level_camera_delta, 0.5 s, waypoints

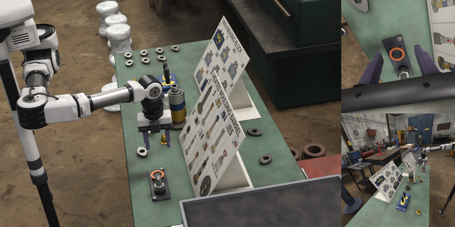R -145 1053 1453, 0 100 1, 100 0 5, 58. Base. Camera 1166, -5 54 84, 100 10 0

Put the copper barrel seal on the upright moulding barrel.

R490552453499452500500 B500500500
